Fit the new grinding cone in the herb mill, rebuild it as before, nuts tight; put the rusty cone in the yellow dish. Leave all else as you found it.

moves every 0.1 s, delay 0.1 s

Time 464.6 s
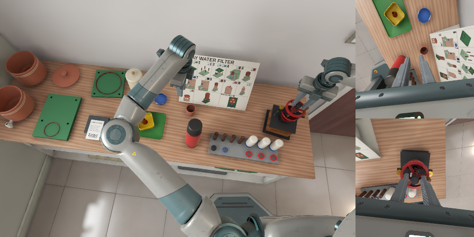C566 R637726364500600500598500479034e712662324 L504710372500600500532500595025e457663304

R500499499500433500500e498504502
R500500499500433500500
R500499499500433500500
R501499498500433500500
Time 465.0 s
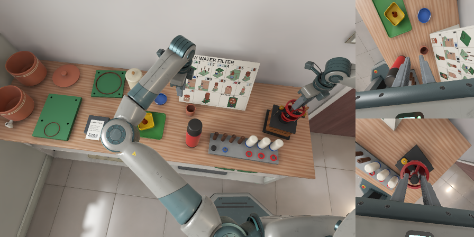C566 R637726364500600500581500558034e712664324 L504711372500600500532500595025e457663304

R501499499500433500500e498505502
R501500499500433500500
R500499499500433500500
R500499499500433500500
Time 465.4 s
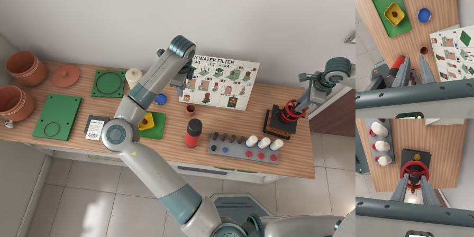C566 R637726364500600500512500599034e712666324 L504711372500600500532500595025e457663304

R500499499500433500500e500506501
R501499499500433500500
R501499499500433500500
R500500498500433500500e498506502
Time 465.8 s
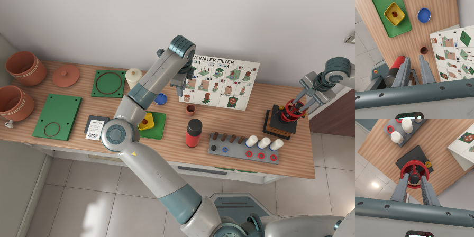C566 R637726364500600500435500576034e712668325 L504710372500600500532500595025e457663304

R500500499500433500500
R500499499500433501500
R501499499500433501500e501505500
R501499499500433500500
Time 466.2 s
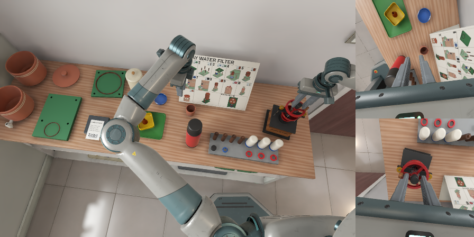C566 R637726364500600500400500503034e712670325 L504711372500600500532500595025e457663304

R501499499500437500500
R500499499500456500500
R500499499500478500500
hold
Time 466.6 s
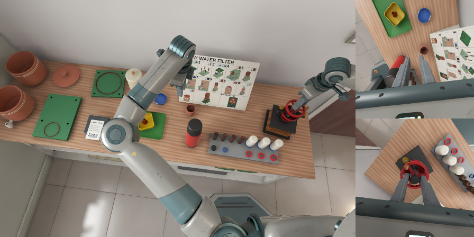C566 R637726364500600500415500447034e712671325 L504711372500600500532500595025e457663304

hold
hold
R501500499500500500466
hold
hold
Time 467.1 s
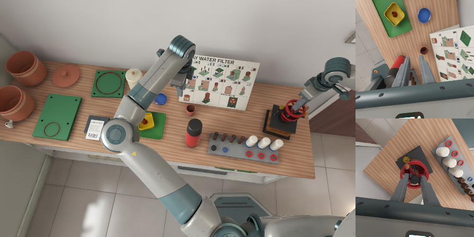C566 R637726364500600500416500446022e712671325 L504711372500600500532500595025e457663304

hold
R501499498500504500500
R501499498500523500500
R500500498500545500500e499495500
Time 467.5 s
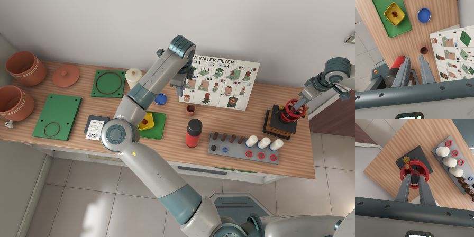C566 R637726364500600500414500448022e712671325 L504711372500600500532500595025e457663304

R500500499500561500500
R500500499501566500500
R500500499501567500500
R501500499500567500500e501496499
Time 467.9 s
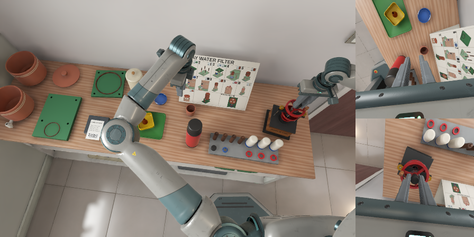C566 R637726364500600500404500528022e712669325 L504710372500600500532500595025e457663304

R501500499500568500500
R501500498500568500500
R501500498500567500500
R500500499500567500500e499495500
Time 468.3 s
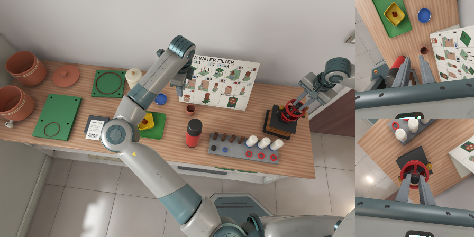C566 R637726364500600500457500590022e712667325 L504711372500600500532500595025e457663304

R500500499500567500500
R500500499500568500500
R501500498500568500500
R501500498500567500500e499495500
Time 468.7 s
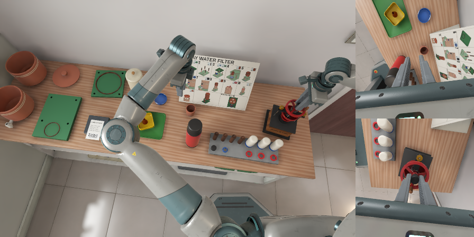C566 R637726364500600500538500592022e713665324 L504711372500600500532500595025e457663304

R501500498500567500500
R501500498500567500500
R501500498500568500500e497495501
R501500498500568500500
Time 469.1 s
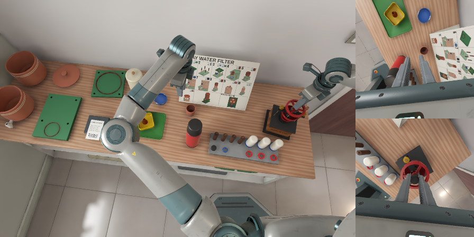C566 R637726364500600500594500534022e713663324 L504711372500600500532500595025e457663304

R501500498500567500500
R500500498500567500500e498493500
R500500498500567500500
R500500498500567500500
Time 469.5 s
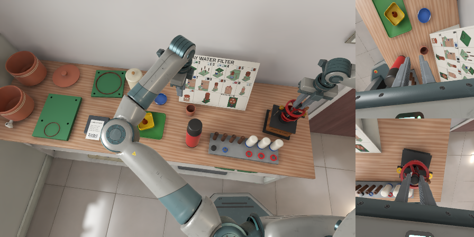C566 R637726364500600501588500453022e713660324 L504711372500600500532500595025e457663304

R501500498499567500500
R501500498499568500500e498494500
R501500498500568500500
R500500498500564500500
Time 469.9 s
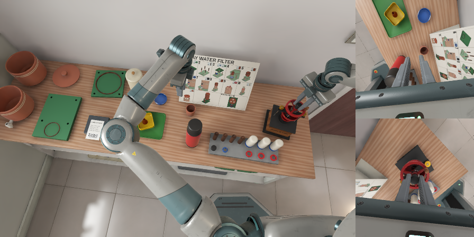C566 R637726364500600500524500403022e712658323 L504711372500600500532500595025e457663304

R500499498500544500500
R500499498500522500500
hold
hold
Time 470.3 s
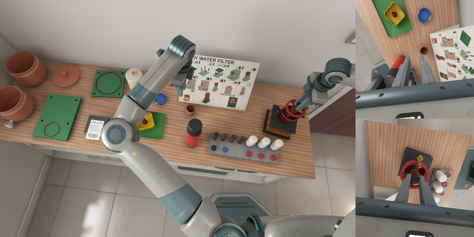C566 R637726364500600500485500401022e712657323 L504711372500600500532500595025e457663304

hold
R501499498500499500512
hold
R501499499
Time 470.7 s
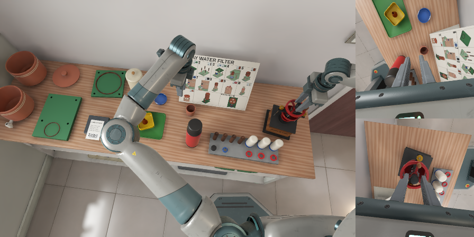C566 R637726363500600500485500401034e712657323 L504710372500600500532500595025e457663304

hold
R500500500500497500500
R500500499500479500500e499501501
R500499499500458500500
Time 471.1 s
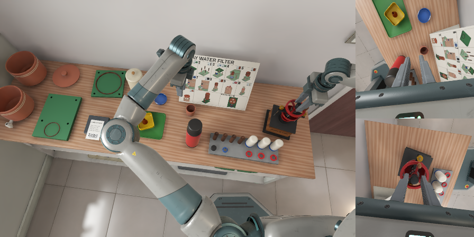C566 R637726364500600500493500400034e712657323 L504711372500600500532500595025e457663304

R500499499500444500500
R501499499500439500500
R501499499500438500500e499507502
R501499499500438500500
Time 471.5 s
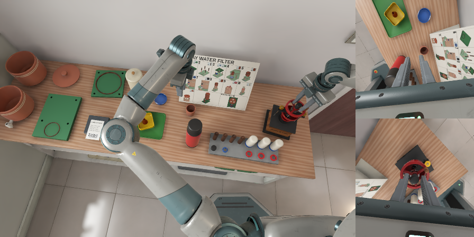C566 R637726364500600500552500415034e712659323 L504711372500600500532500595025e457663304

R500499499500438500500
R500499499500438500500
R501499499500437500500e497506503
R501499499500437500500
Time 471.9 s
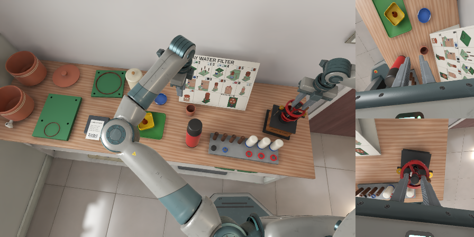C566 R637726364500600500599500485034e713662324 L504710372500600500532500595025e457663304

R501500499500438500500
R500500499500438500500e497506503
R500499499500438500500
R500499499500438500500
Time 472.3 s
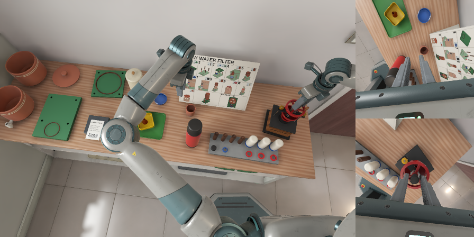C566 R637726364500600500581500558034e713664324 L504710372500600500532500595025e457663304

R501499499500438500500
R501499499500438500500e498505502
R500499499501437500500
R500499499501437500500
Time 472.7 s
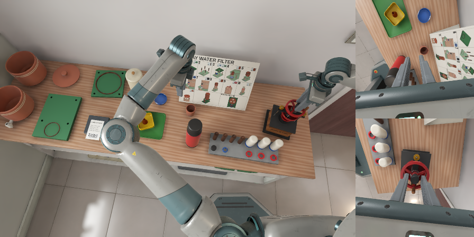C566 R637726364500600500517500598034e713666324 L504710372500600500532500595025e457663304

R501500499500438500500e498506502
R501499499500438500500
R501499499500438500500
R500499499500438500500e498505502
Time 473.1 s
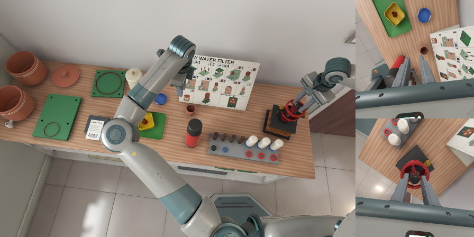C566 R637726364500600500452500588034e712667325 L504711372500600500532500595025e457663304

R500499499500438500500
R500499499500438500500
R501500499500437500500e499504501
R501500499500441500500
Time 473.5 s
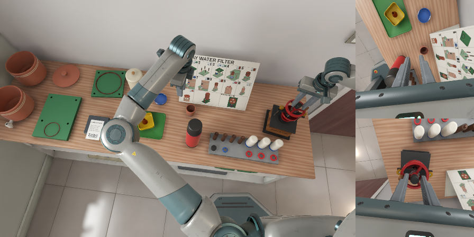C566 R637726364500600500404500529034e712669325 L504710372500600500532500595025e457663304

R501499499500459501500
hold
R501499499500494500500
R500499499
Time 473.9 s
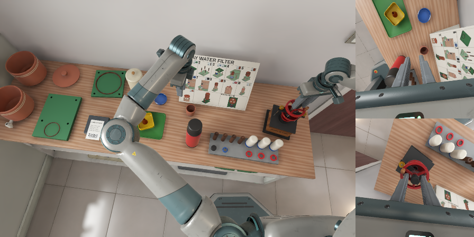C566 R637726364500600499401500483034e712670325 L504710372500600500532500595025e457663304

hold
R500499499501500500466
hold
hold
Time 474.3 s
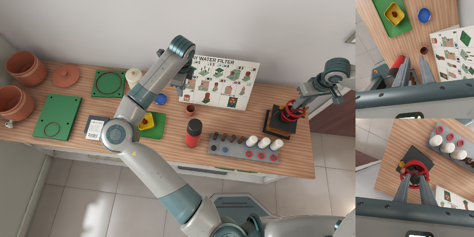C566 R637726364500600500401500483022e712670325 L504711372500600500532500595025e457663304

hold
R501499499500504500500
R501499499500524500500
R501499499500546500500e498497501
R501499499500561500500
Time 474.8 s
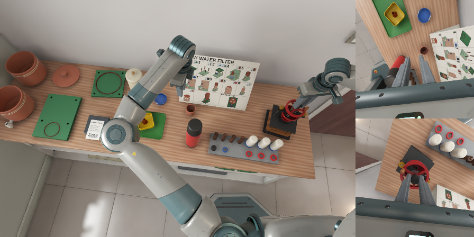C566 R637726364500600500400500499022e712670325 L504711372500600500532500595025e457663304

R501499499500566500500
R501499499500567500500e499496500
R501499499500567500500
R501499499500567500500
